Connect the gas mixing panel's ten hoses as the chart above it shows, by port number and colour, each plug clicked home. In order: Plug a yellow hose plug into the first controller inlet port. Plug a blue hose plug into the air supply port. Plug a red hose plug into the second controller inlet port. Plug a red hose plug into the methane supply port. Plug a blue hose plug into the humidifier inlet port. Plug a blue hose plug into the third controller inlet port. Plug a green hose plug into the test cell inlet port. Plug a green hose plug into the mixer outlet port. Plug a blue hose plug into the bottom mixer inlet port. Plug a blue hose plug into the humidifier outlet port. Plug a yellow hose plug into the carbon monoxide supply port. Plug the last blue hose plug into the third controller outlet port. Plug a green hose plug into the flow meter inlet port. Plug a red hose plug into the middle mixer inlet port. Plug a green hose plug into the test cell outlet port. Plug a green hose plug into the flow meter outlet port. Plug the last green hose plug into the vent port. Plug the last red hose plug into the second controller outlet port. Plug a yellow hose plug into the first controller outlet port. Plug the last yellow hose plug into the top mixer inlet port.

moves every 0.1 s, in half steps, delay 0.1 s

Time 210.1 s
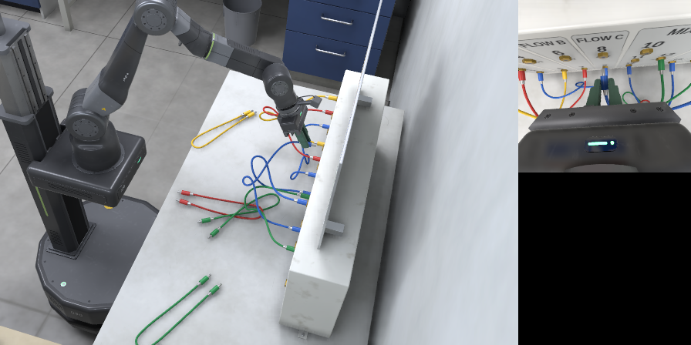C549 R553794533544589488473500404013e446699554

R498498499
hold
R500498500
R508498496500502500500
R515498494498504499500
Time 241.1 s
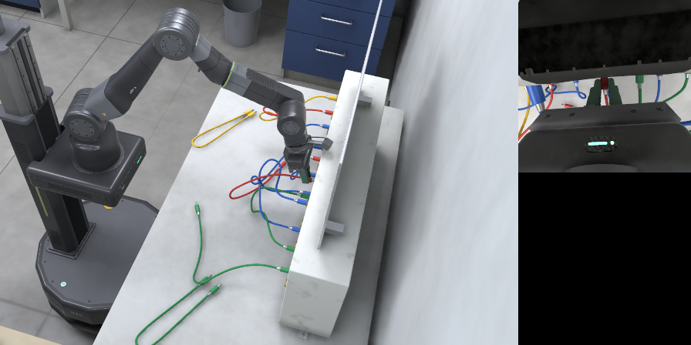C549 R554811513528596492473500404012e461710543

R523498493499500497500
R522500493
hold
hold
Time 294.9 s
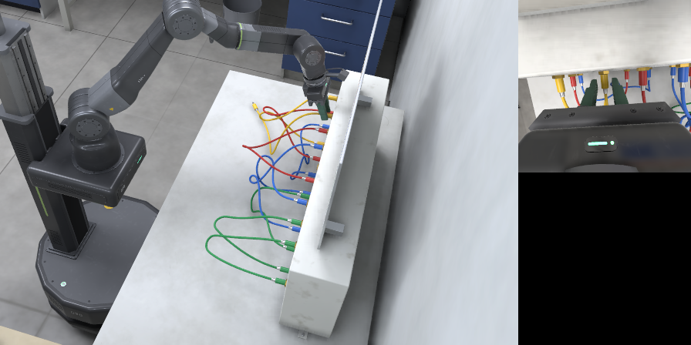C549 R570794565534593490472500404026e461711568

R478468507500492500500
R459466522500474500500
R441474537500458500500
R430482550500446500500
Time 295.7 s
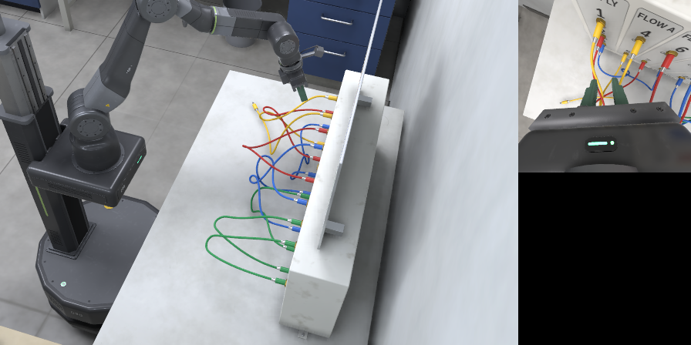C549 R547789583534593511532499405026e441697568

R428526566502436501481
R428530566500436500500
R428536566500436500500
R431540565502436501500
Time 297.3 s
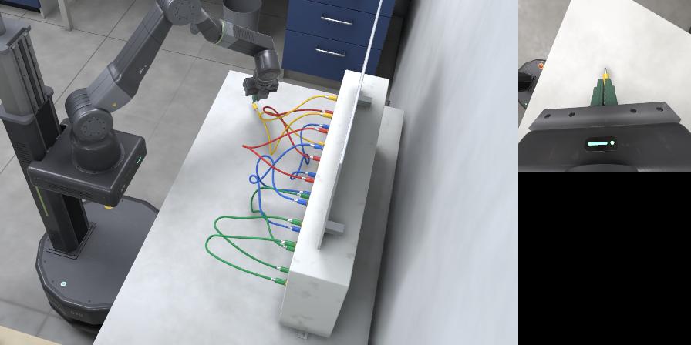C549 R518831620489593536596500529002e458713584

hold
hold
R494506500500498500524
R490516505500494500500
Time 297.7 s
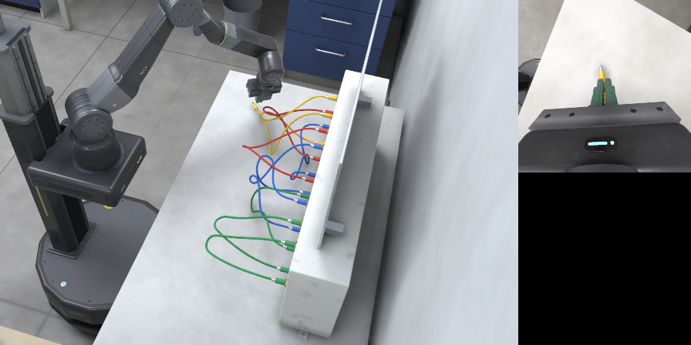C549 R519831620489593536596500529002e458713584

R491524507500494500500
R491526507500496500500
R492526504501496498500
R494524500
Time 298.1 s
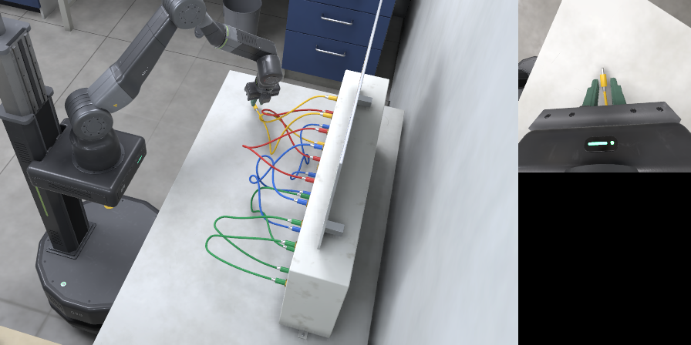C549 R518837622487593535594500533026e460716586

R496522499
R498520499
hold
hold
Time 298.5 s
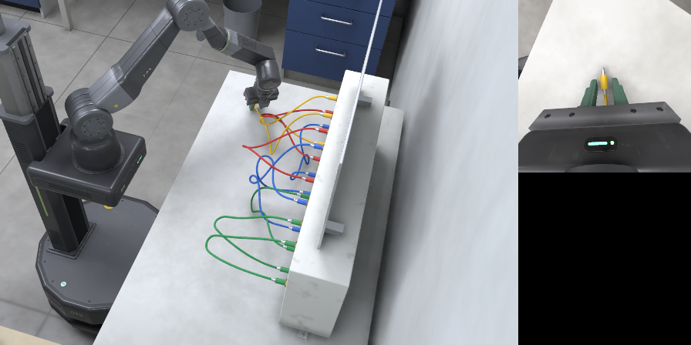C549 R517842622488593535594500534026e462719587

R498498499500500500474
hold
hold
hold
hold
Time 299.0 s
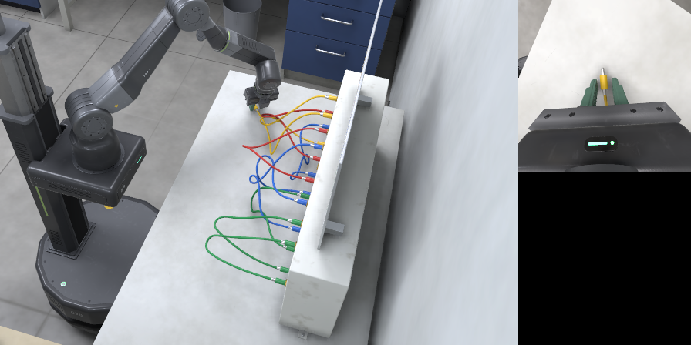C549 R517842622488593535594500534025e462719587

hold
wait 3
R498480499
R494464500
R468454506
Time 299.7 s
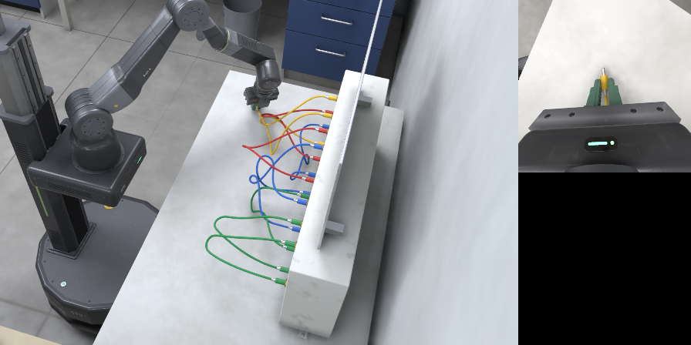C549 R517841622488593535594500534012e462718587

R445450511500502500500
R446438498500518500500
R457428477502536501500
R485422444502550501500
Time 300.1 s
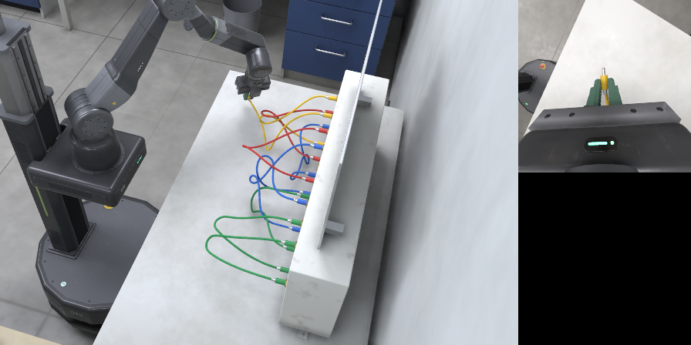C549 R508828622491593536597500524012e447704582

R514424418502558501500
R525430403502560501500
R527436397500560500500
R528442393500560500500
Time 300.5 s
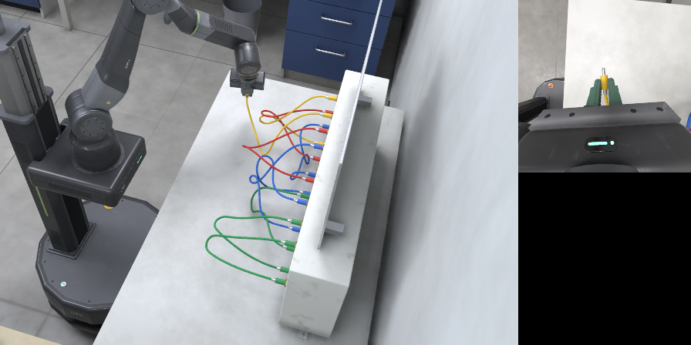C549 R509813607506592539599500486012e438696572

R530446390500558500500
R530450388500556500500
R531452386501558498500
R534456385501558498500
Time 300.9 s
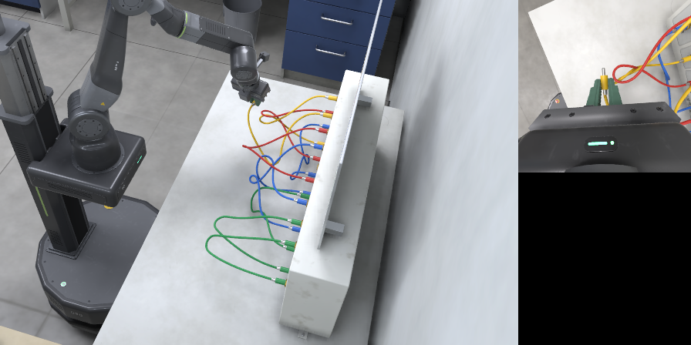C549 R516801583522592533583501444012e429691561

R534460385498558499500
R536464383498558499500
R539468382499560497500
R543476382499560497500
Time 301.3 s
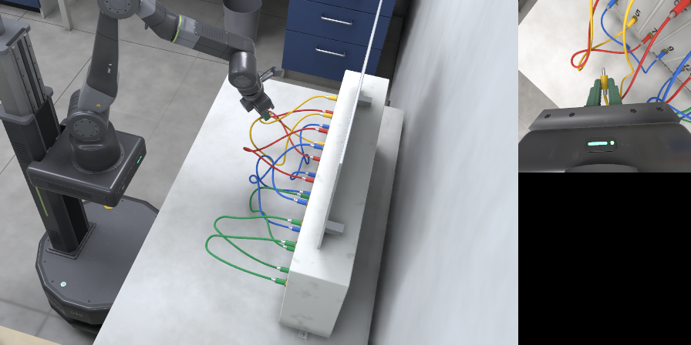C549 R523792557534592521551501414012e425689555

R546484380499562497500
R551496382499562497500
R555506390499562497500
R558522412498554499500
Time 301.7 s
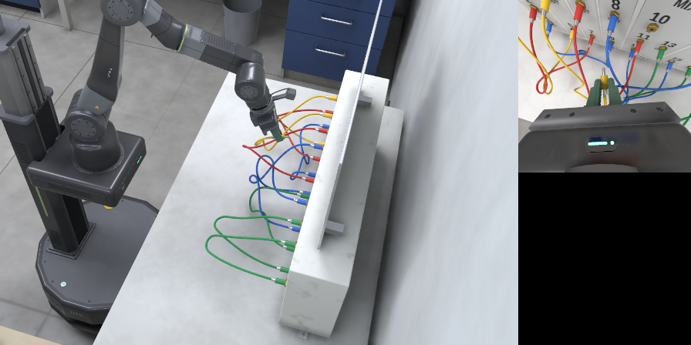C549 R533789530541591503506501400012e430691550

R556530437498542499500
R547524463498524499500
R534510482498510499500
R517502493
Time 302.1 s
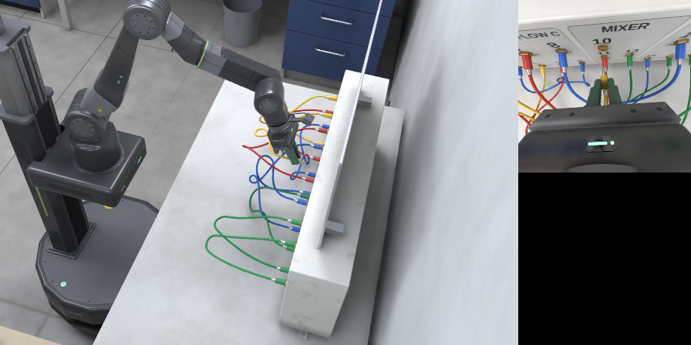C549 R545794515540591489474500404012e443697546

hold
hold
hold
hold
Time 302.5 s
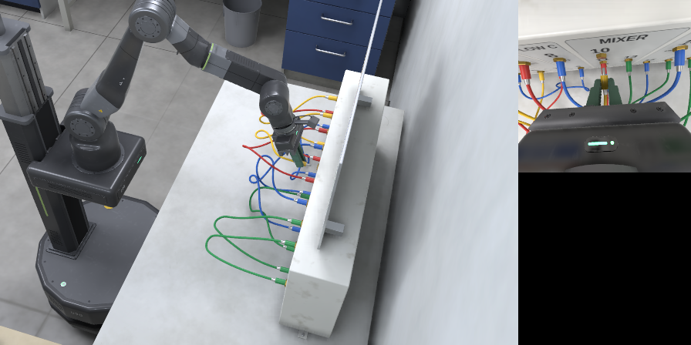C549 R548794514540591488472500404012e445698546

hold
hold
R497500501
hold
R497498501
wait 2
R500498500
R510498497502498501500
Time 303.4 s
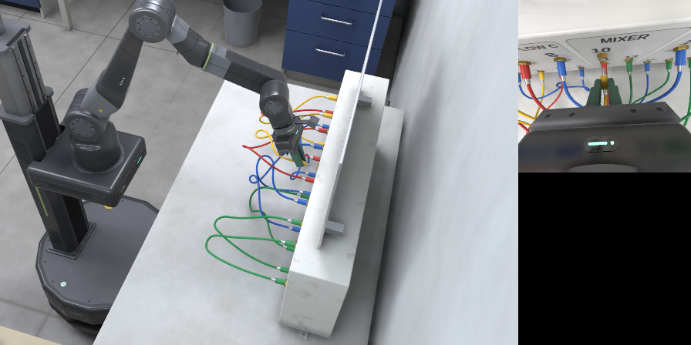C549 R547794515540591488473500404012e445698546

R518498496501498503500
R519498494
R518498496
R519498494
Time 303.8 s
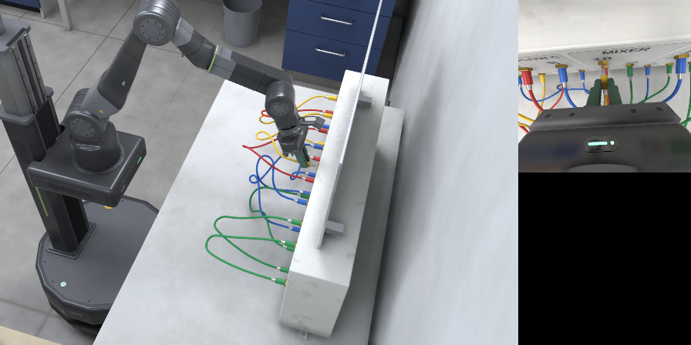C549 R551794514539591489473500404012e448700545

R522498493
R525498494
R525498494
R523500493
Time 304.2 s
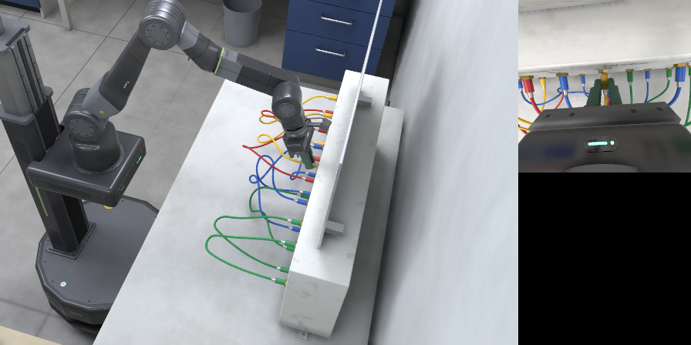C549 R555794513537592489473500404012e453703545

hold
hold
R504498499
R496498501
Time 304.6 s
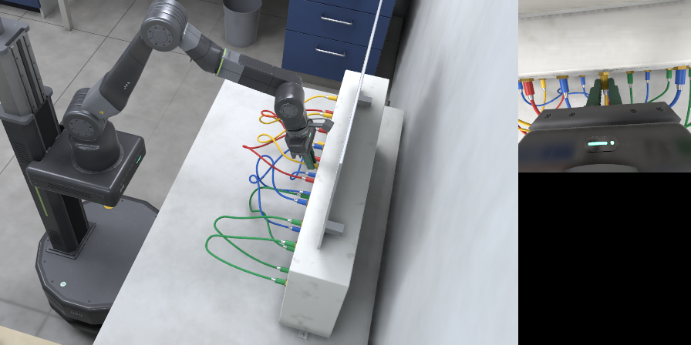C549 R555794512537592490473500404012e453703545

R493498502
hold
hold
R496498501500498500514
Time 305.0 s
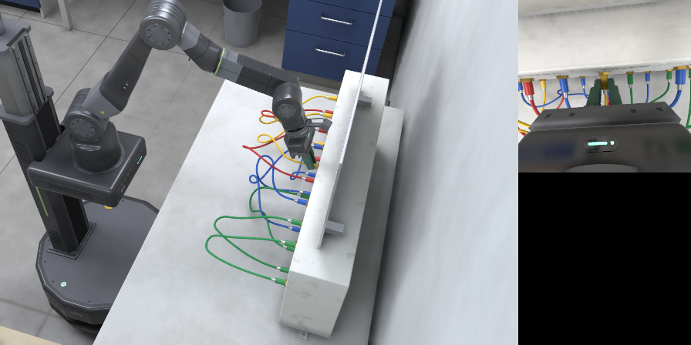C549 R555794512539591489473500404012e452702545

hold
R496498501500500500500
hold
hold
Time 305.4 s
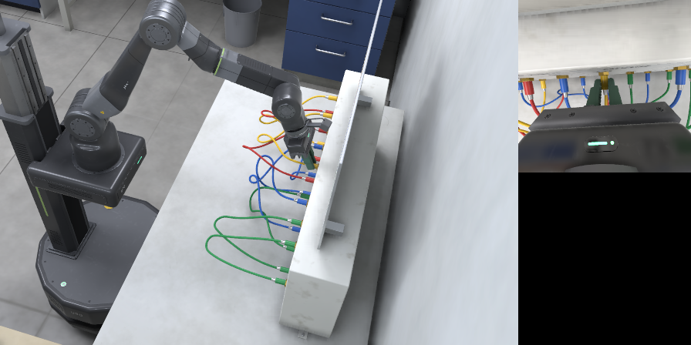C549 R555794512540591489473500404026e451702545

hold
R493490502
R488476504
R467468510
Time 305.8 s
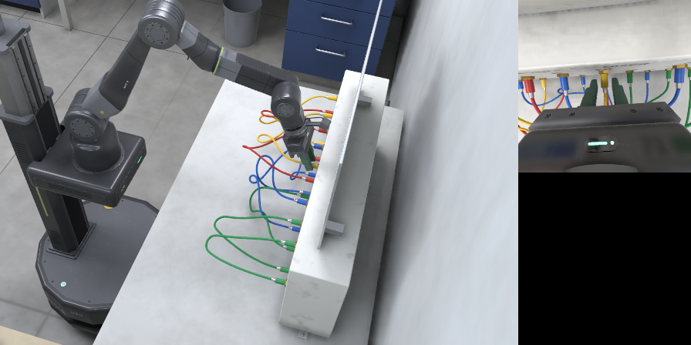C549 R554793513539591489474500404026e451702545

R440472515
R414472521501500503500
R397472528
R388472531501500504500
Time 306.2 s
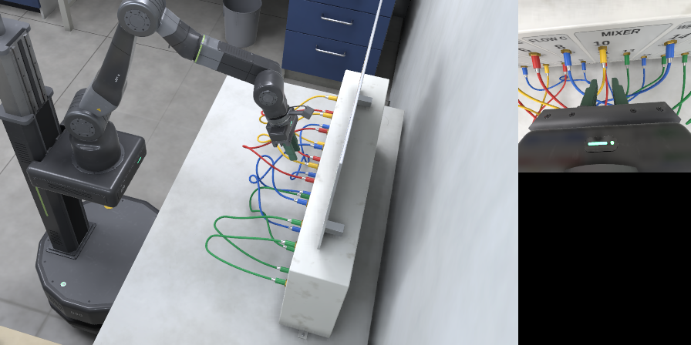C549 R537786518539592490474500404026e434692548

R385474532501500504500
R385478532502500507500
R384482530502502507500
R381488531501502509500
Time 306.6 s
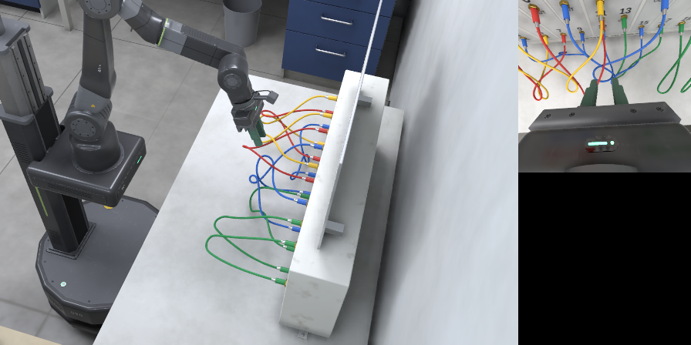C549 R515781524536593490473500404026e417686550

R381494533503500510500
R390500530503500510500
R405508524502500511500
R428514519502500511500
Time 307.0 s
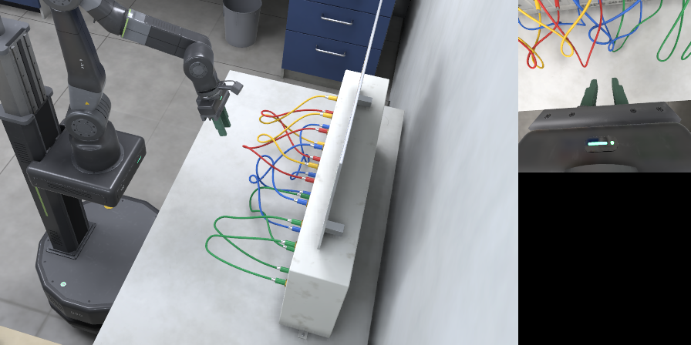C549 R487781532529595491473500404026e390683552

R453516513503502510500
R474512508
R489506502501500503500
hold
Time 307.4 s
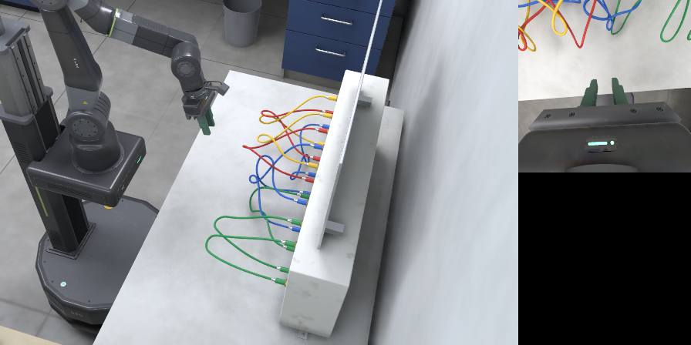C549 R480783534525596493472500404026e386683552

hold
hold
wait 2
R502500501
hold
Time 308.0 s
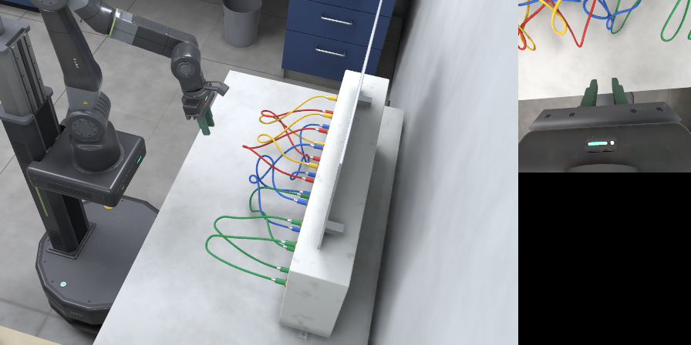C549 R481783534525597493472500404026e386683552

hold
hold
hold
hold
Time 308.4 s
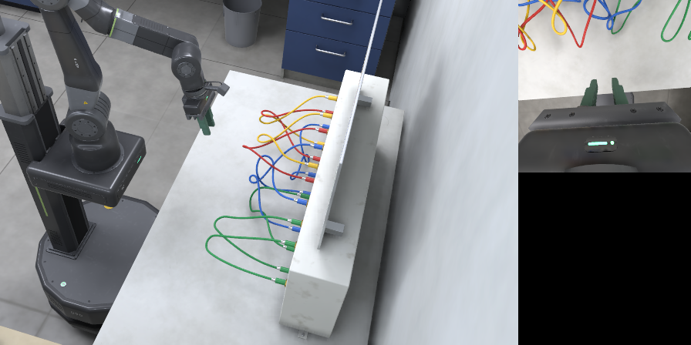C549 R481784534525597493472500404026e386683552

hold
hold
hold
hold
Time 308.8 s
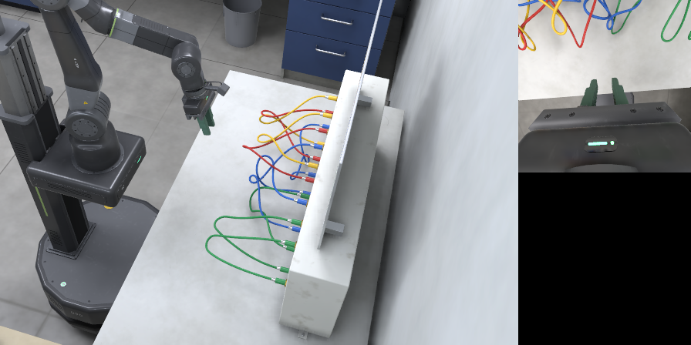C549 R481784534525597493472500404026e386683552

done
